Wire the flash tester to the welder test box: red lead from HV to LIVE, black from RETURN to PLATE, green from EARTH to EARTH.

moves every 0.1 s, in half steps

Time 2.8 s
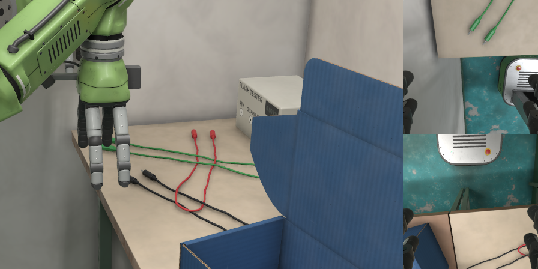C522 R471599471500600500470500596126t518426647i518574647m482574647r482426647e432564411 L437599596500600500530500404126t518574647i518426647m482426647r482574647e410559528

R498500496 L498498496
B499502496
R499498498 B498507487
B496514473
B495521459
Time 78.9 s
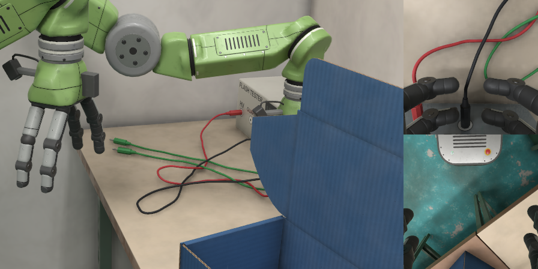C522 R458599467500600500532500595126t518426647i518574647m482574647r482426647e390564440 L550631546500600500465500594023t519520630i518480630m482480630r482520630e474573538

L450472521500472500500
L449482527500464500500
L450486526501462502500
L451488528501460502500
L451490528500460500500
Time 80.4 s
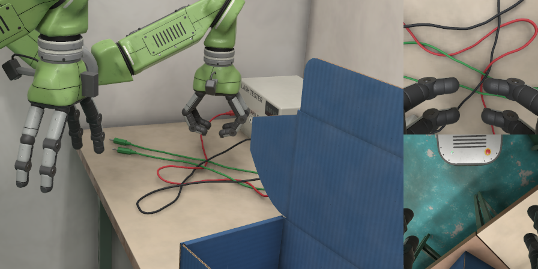C522 R457599467500600500532500595126t518426647i518574647m482574647r482426647e390564441 L512624568501600500402501517023t519520630i518480630m482481630r482520630e444585542

L449496527501460502500
L451496528501462502500
L451496528500462500500
L451496528500462500500
L450498529501462502500
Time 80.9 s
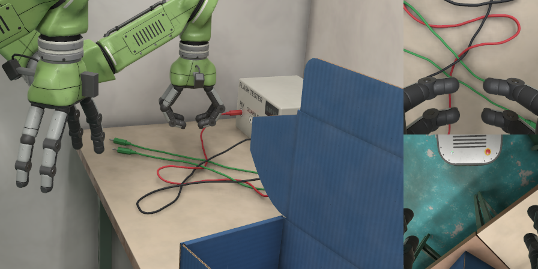C522 R458599467500600500532500595126t518426647i518574647m482574647r482426647e391564441 L500623576500600500402501482023t519520630i518480630m482481630r482520630e436587542

L450500529501460502500
L450500529500460500500
L451500528500462500500
L450502529500462500500
L450504530500460500500
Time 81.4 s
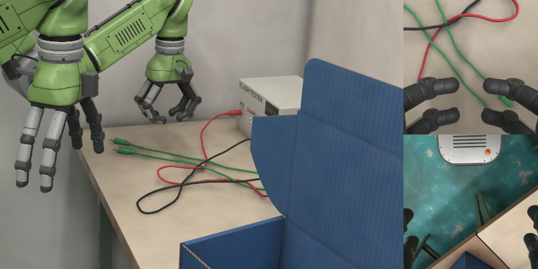C522 R457599467500600500532500595126t518426647i518574647m482574647r482426647e391564441 L487624583501600500414501449023t519520630i518480630m482481630r482520630e429589541

L452508529501460502500
L452510529501462502500
L452510529500462500500
L454512529500462500500
L456516528500462500500
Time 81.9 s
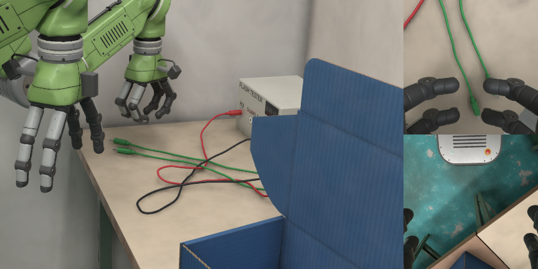C522 R457599467500600500532500595126t518426647i518574647m482574647r482426647e391564441 L475627591500600500437500422023t519520630i518480630m482481630r482520630e425591540

L456520528501462502500
L456524528501460502500
L460528528500462500500
L466530525500466500500
L470528520503474501500
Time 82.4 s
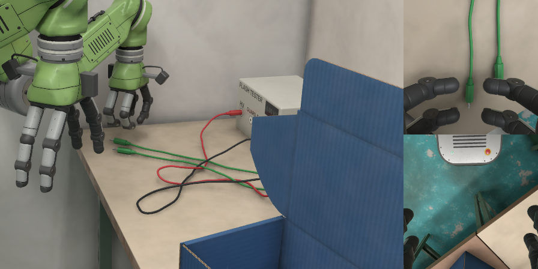C522 R457599467500600500532500595126t518426647i518574647m482574647r482426647e391564441 L466634598500600500466500406023t519520630i518480630m482481630r482520630e422595540

L481516512503484501500
L491506505
hold
L499498498
hold
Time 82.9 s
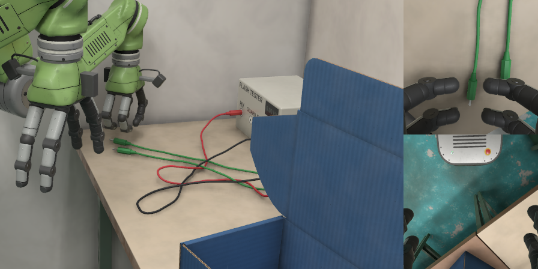C522 R457599467500600500532500595126t518426647i518574647m482574647r482426647e391564441 L464636600500600500470500405023t519520630i518480630m482481630r482520630e422596539

hold
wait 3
L504510495499506498500
L511522494499512498500
L512530494499514498500
L511532494500512500500
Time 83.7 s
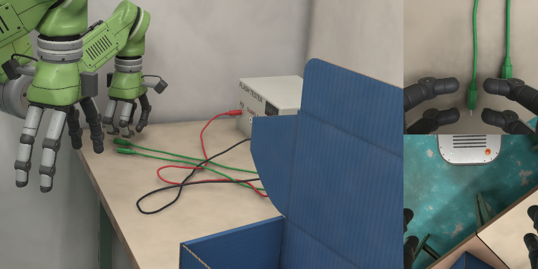C522 R457599467500600500532500595126t518426647i518574647m482574647r482426647e391564441 L466640599500600500464500407023t519520630i518480630m482481630r482520630e422597539

L504528495500508500500
L501520497
L499510503502502499500
L502504508500504500500
L504502512500506500500
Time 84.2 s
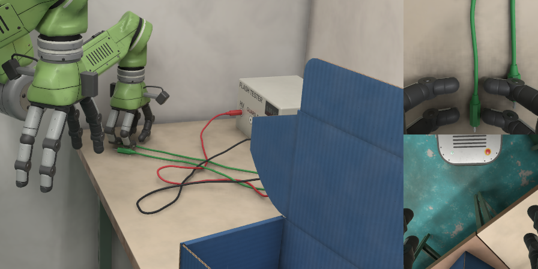C522 R457599467500600500532500595126t518426647i518574647m482574647r482426647e391564441 L467645599500600500459500409023t519520630i518480630m482481630r482520630e422597539

L504504512
L501506506
L499508503500502500500
L499506498
L499502498
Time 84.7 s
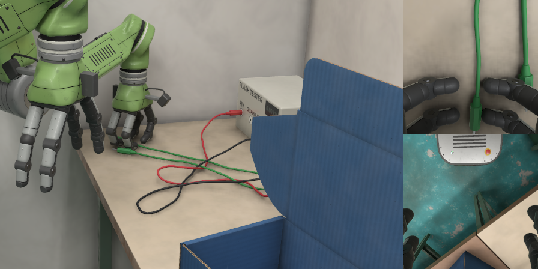C522 R457599467500600500532500595126t518426647i518574647m482574647r482426647e391564441 L468646601500600500457500410023t519520630i518481630m482481630r482520630e423597540

hold
hold
hold
Li500500501
Lt499500501
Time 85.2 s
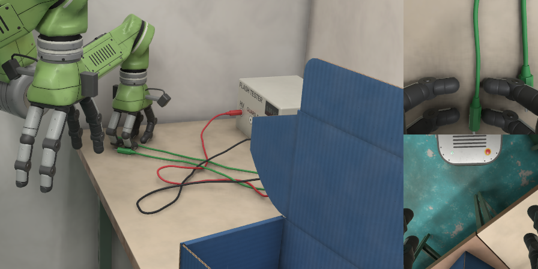C522 R457599467500600500532500595126t518426647i518574647m482574647r482426647e391564441 L468646601500600500457500410023t519519630i518481630m482481630r482520630e423597540

hold
hold
hold
hold
L497500499t501495500i500505500m500505500r500495500
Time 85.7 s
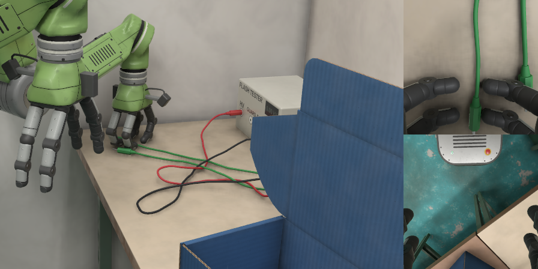C522 R457599467500600500532500595126t518426647i518574647m482574647r482426647e391564441 L468646601500600500457500410022t518519631i518481631m482481630r482520630e423597540

L497498499
Li500505500m500505500
Lt500497500i500505500m500505500r500495500
Li500505500m500505500r500495500
Lt500497500i500505500m500505500
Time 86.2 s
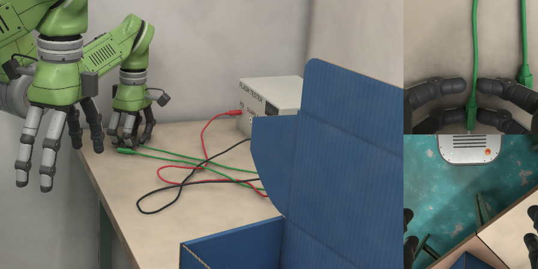C522 R457599467500600500532500595126t518426647i518574647m482574647r482426647e391564441 L468646601500600500457500410008t519513631i518488631m482487631r482513631e423597540

Lt500497500i500505500m500499500r500501500
Lt500496500i500505500m500499500
Lt500496500i500505500
Lt500496500i500505500
Lt500496500i500505500
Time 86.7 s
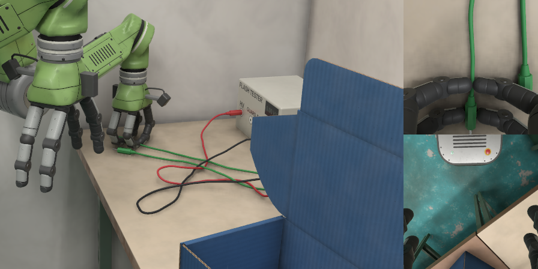C522 R457599467500600500532500595126t518426647i518574647m482574647r482426647e391564441 L468646601500600500457500410000t519509632i518493632m482487631r482515631e423597540

Lt500495499i500506499
Lt500496496i500507495m500506496r500494497
Lt500488491i500518486m500518489r500482490
Lt500482484i500527476m500527480r500474481
L499498498t500480484i500529474m500528479r500473479
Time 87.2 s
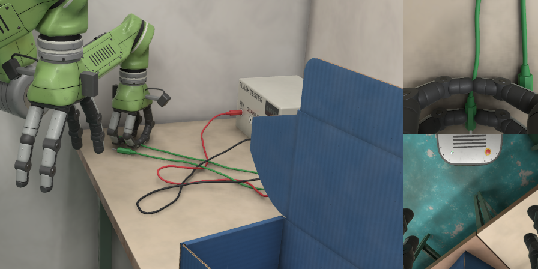C522 R457599467500600500532500595126t518426647i518574647m482574647r482426647e391564441 L468646601500600500457500410000t519507630i518495630m482489629r482511629e423597540

L499492498i500528475r500474480
L499484498m500527480
L497474499t499482486i500527476
L497466499
L497462499r500473480
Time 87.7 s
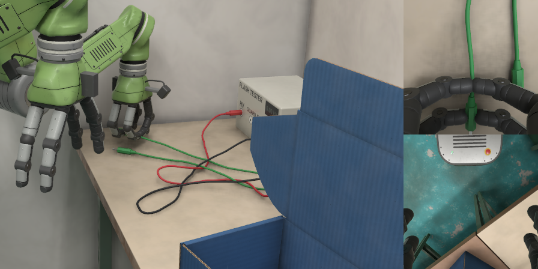C522 R457599467500600500532500595126t518426647i518574647m482574647r482426647e391564441 L468641601500600500457500410000t519506630i518496630m482490629r482512629e423597541

L499462498
L500476500
L500490500i500528475
hold
hold
hold
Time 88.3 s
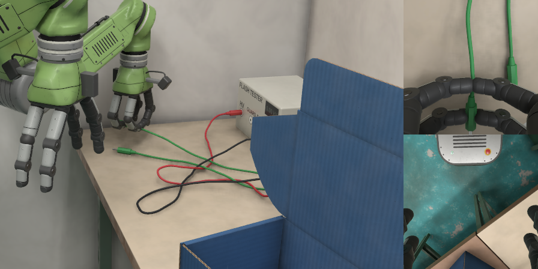C522 R457599467500600500532500595126t518426647i518574647m482574647r482426647e391564441 L468637601500600500457500410000t519507631i518496631m482490629r482512629e424596542

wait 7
Lt500481484
hold
hold
L504486498502516499500
L512474496502532499500
L516468496500540500500
L518468495500540500500
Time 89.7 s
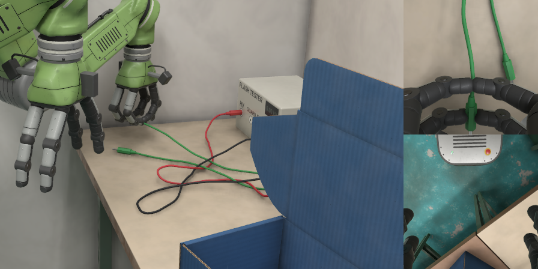C522 R457599467500600500532500595126t518426647i518574647m482574647r482426647e391564441 L470633601500600500441500419000t519507631i518496630m482490629r482512629e425595543

L521470496499540498500
L523474497499540498500
L525478496500540500500
L529480496500540500500
L531482495500540500500
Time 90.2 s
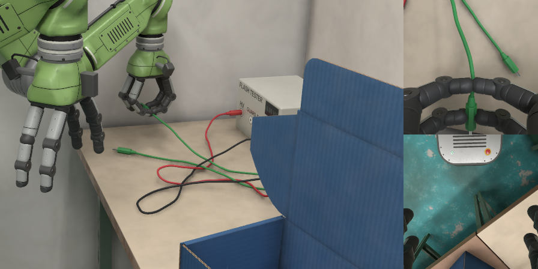C522 R457599467500600500532500595126t518426647i518574647m482574647r482426647e391564441 L478626600500600500414500448000t519507631i518496630m482490629r482512629e429591546

L531486495500540500500
L533488494500540500500
L533490494499540498500
L533494494499540498500
L531496495502540499500
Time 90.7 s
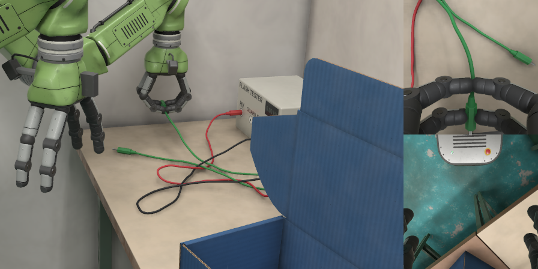C522 R457599467500600500532500595126t518426647i518574647m482574647r482426647e391564441 L487624599500600499402500482000t519507631i518496630m482490629r482512629e434588549

L533496494502540499500
L533498494500540500500
L533500494499540498500
L534500496501540497500
L531502495502538499500
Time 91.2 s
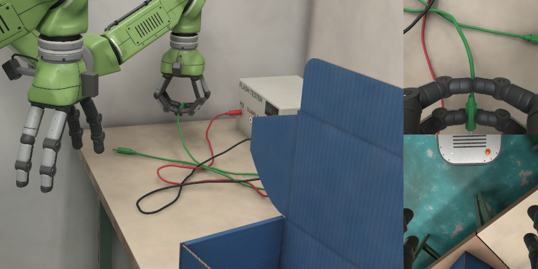C522 R458599467500600500532500595126t518426647i518574647m482574647r482426647e391564441 L496625598501600500402501519000t519507631i518496630m482490629r482512629e439586551

L531502495500538500500
L531504495500540500500
L531508495499540498500
L531510495501540497500
L529512494502540499500
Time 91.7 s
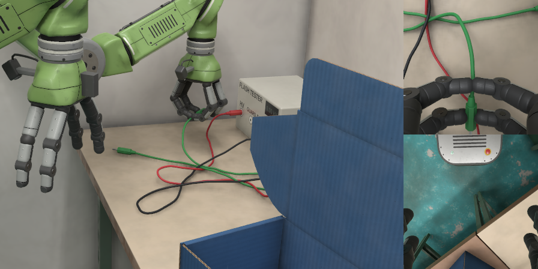C522 R458599467500600500532500595126t518426647i518574647m482574647r482426647e390564441 L505627597500600500415500552000t519507631i518496631m482490629r482512629e444585553

L527514495502540499500
L527518495500540500500
L526520498500540500500
L527518500501540497500
L528516501501540497500
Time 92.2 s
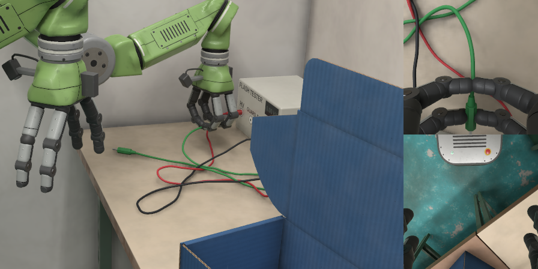C522 R458599467500600500532500595126t518426647i518574647m482574647r482426647e390564441 L512632596500600500439500579000t519507631i518496631m482490629r482512629e449584554

L528512501502540499500
L530510505502538499500
L533510507499536498500
L540508511499522498500
L541504514
